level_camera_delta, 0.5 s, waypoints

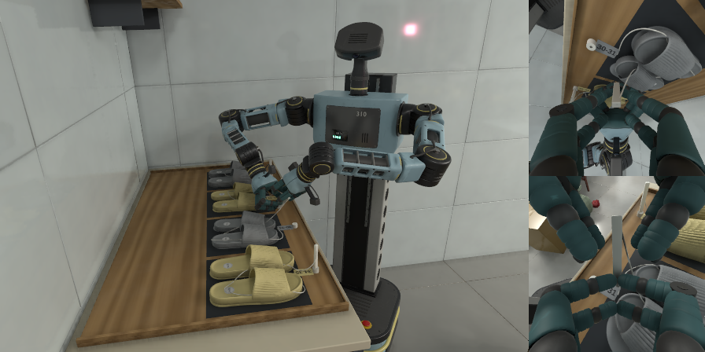R 29 519 1017, 45 70 -55, -78 1 -63, 0, tips 19 -8 109, 19 9 109, -19 6 108, -19 -6 108. L 45 455 994, -43 71 55, -78 0 -62, 26, tips 19 21 131, 19 -21 131, -19 -21 131, -19 21 131. Base. Camera 599, -1 37 93, 100 3 0

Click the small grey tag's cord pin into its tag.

R500500500500500500499t500503498i500495496m500498498r500502498 L500501499500500500501t500500500i500500500m500500500r500500500 B500500500
